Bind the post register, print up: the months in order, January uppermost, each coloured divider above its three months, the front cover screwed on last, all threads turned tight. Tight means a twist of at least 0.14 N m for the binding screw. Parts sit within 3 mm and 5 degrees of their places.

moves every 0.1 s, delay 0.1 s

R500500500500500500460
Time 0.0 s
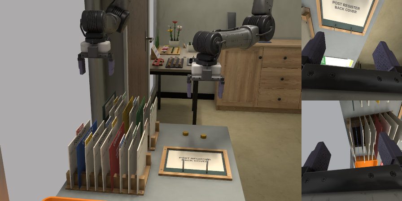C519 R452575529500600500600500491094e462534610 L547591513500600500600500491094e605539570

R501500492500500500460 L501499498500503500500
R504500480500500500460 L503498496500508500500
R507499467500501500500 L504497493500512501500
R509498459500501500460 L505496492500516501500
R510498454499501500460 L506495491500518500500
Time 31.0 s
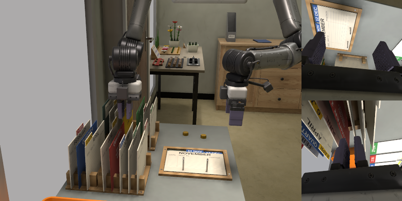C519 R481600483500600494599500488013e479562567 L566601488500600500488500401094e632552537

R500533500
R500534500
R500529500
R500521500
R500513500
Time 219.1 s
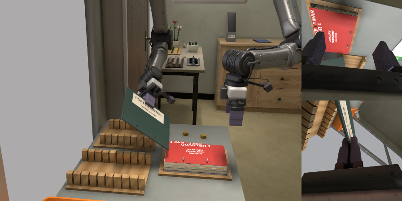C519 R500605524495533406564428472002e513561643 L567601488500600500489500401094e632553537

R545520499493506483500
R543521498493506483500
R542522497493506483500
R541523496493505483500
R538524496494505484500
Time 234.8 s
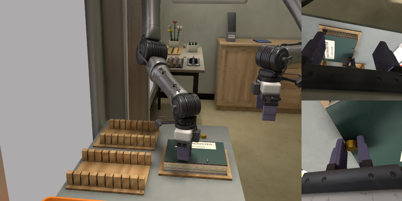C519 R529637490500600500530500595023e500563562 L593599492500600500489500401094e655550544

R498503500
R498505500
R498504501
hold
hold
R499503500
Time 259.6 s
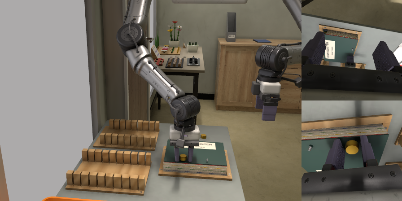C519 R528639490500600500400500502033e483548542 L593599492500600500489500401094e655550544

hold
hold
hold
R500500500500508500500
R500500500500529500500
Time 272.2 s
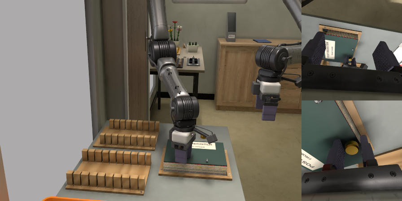C519 R528640490500600500467500405033e510563564 L592599492500600500489500401094e655550544

R499499500500447500500
R500499500500447500500
R500500500501447500500
R500500500501447500500
R500500499500447499500
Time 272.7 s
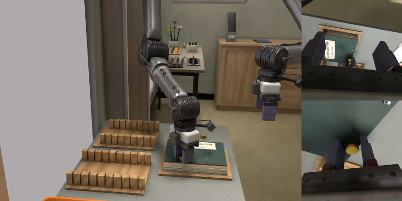C519 R528640490500600500562500422033e501562561 L593599492500600500489500401094e655550544

R500500500500447499500e484495491
R500500500500447500500
R500500500500448500500
R500500500500448500500
R500500500500447500500
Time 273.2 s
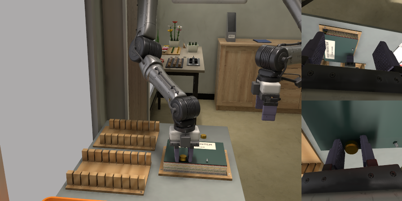C519 R528639490500600500600500510033e494560557 L592599492500600500488500401094e655550544

R500500499500447500500
R500500500500447500500
R500500500500447500500
R500500500500447500500
R500499500500447500500
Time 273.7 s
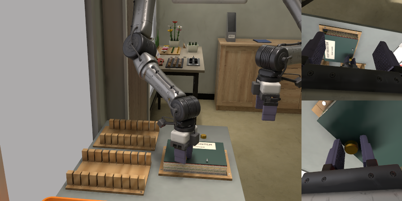C519 R528640490500600500545500589033e489556552 L592599492500600500489500401094e655550544

R500500500500447500500
R500500500500447500500
R500500500501447500500e494490488
R500499500500447500500
R500500499500447500500
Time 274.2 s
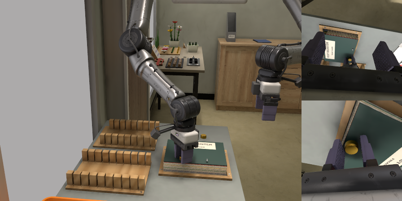C519 R528640490500600500449500586033e486552547 L593599492500600500489500401094e655550544

R500500500500447500500
R500500500500447500500
R500500500500456500500
R500500500500476500500
hold
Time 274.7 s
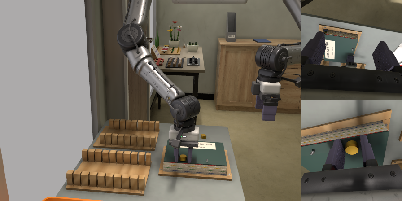C519 R528640490500600500400500509033e484548542 L592599492500600500488500401094e655550544

hold
R500500500500500500492
hold
R500500500
R500500500500501500492
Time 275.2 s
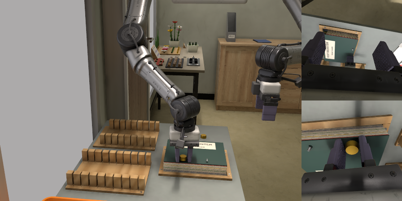C519 R528640490500600500400500502025e484548542 L593599492500600500489500401094e655550544

R500500500500501500492
R500500500500500500500
R500500500500508500492
R500500500500529500500
R500500500500546500500
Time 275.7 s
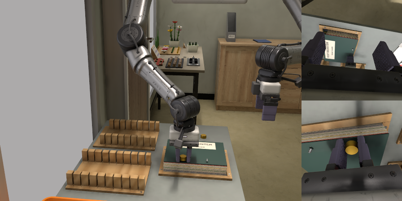C519 R528640490500600500401500513024e484548542 L593599492500600500489500401094e655550544

R500500500500552500500
R500500500500553500500
R500500500500553500500
R500500500500553500500
R500500500500553500500e504505506
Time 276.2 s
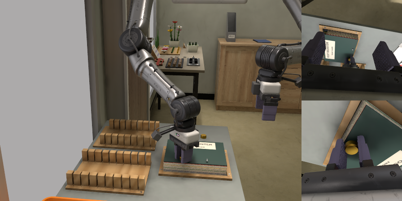C519 R528640490500600500456500590024e486552547 L593599492500600500489500401094e655550544

R500500500500553500500
R500500500500553500500
R500500500500554500500
R500500500500554500500
R500500500500553500500
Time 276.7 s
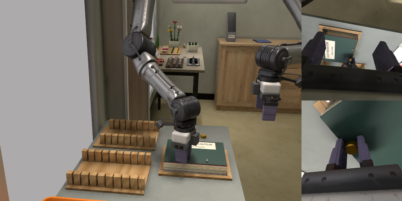C519 R528640490500600500552500585024e489556551 L593599492500600500489500401094e655550544

R500500500500553500500
R500500500500553500500
R500500500500553500500
R500500500500553500500
R500500500500553500500
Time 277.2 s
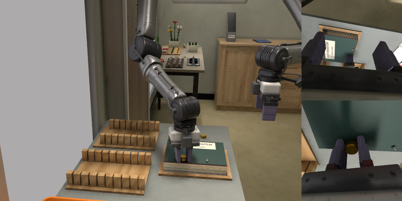C519 R528640490500600500600500502024e494560556 L593599492500600500489500401094e655550544

R500500500500553500500
R501500500500553500500e510504507
R501500500500553500500
R501500500500553500500
R501500500500553500500
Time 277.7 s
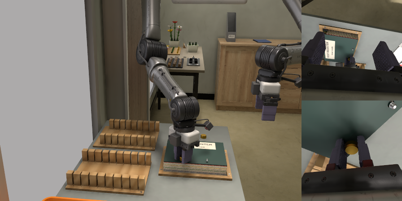C519 R528640490500600500556500417024e501562561 L592599492500600500488500401094e655550544

R501500500500554500500
R501500500500546500500
R500500500500525500500
hold
hold
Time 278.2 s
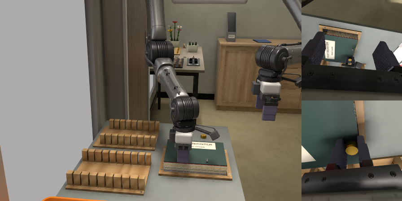C519 R528640490501600500487500401024e508563564 L593599492500600500489500401094e655550544

R500500500500514500500
R500500500500527500500
R500500500500520500500
hold
R500500500500502500500
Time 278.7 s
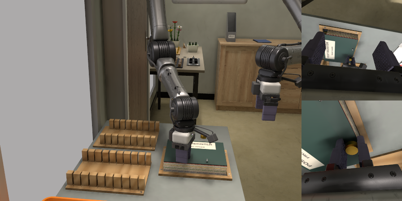C519 R528640490501600500463500407023e510563564 L593599492500600500489500401094e655550544

hold
hold
R500500500500515500500e502499500
R500500500500527500500
R500500500500521500500
hold
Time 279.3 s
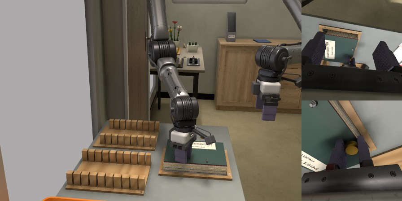C519 R528640490501600500445500416024e512563564 L592599492500600500489500401094e655550544

hold
R500500500500501500514
hold
hold
hold
hold
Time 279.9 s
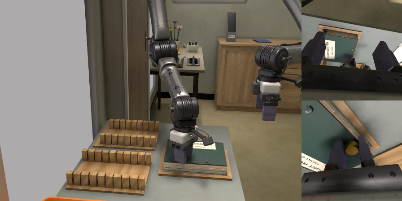C519 R528640490500600500439500421032e512563564 L592599492500600500488500401094e655550544

hold
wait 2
R500489501 L496507506500495500460
R499477501 L491515512499490500460
R493469503 L487522519499487500460
R486465505 L484525522499484500500
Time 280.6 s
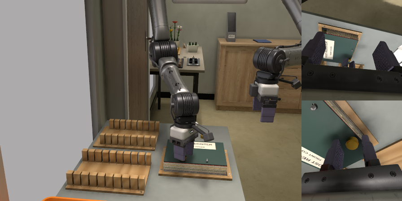C519 R528635490501600500439500421038e512564567 L591602494500600500496500400094e653552547

R476466509e484508518 L482527526500482500460
R466470513 L481529530500482500461
R458477516 L480530533500481500500
R456483517 L480530536500481501500
R457486517 L480528538501481501500
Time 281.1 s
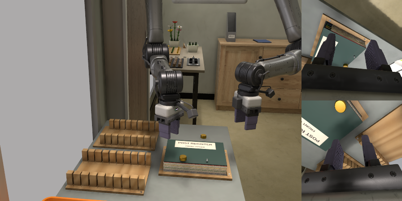C519 R513618496501600499439500421038e504568577 L581617509500600500529499404055e645561559

R461488515e475503515 L480528539501481500500
R468491512 L479527540501481500500
R475493509 L479525541501481500500
R487496505 L481523541501481500500
L481521541501481500500
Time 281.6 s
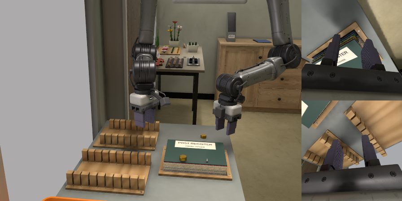C519 R494612503501600500439500421038e493570585 L570632531500600501561501421043e635569576

L482519539501481500500
L483517538500482500500
L484514535499483500500
L486512531499484500500
L489510525499486499500
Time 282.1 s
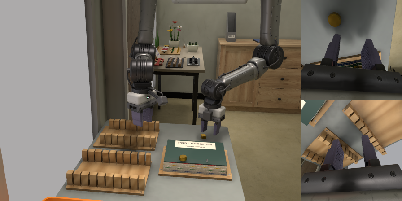C519 R493612503500600500439500421038e492570585 L560642552499600501585501447043e625571595

L491507519499489499500
L495503511499493500500
hold
L501500499500500500500
hold
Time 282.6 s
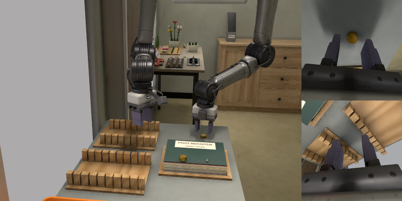C519 R493612503500600500439500421038e492570585 L556645561500600500593500462043e620571603

hold
hold
L500510500
L500518500
L500517500
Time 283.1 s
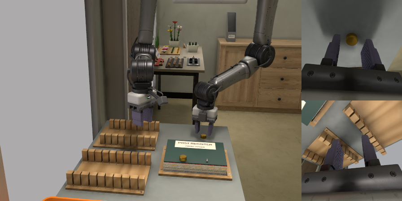C519 R493612503500600500439500421038e492570585 L556648560500600500592500462043e620571602

L500510500
L500505500
hold
hold
L500499500500500500460
L500500500500500500460
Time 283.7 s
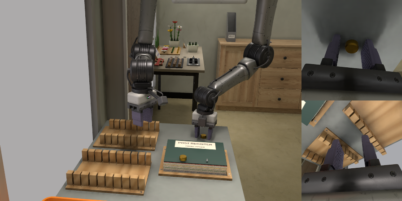C519 R493612503500600500439500421038e492570585 L556652560500600500592500462043e618571601

L500500500500500500460
L500500500500500500460
hold
hold
hold
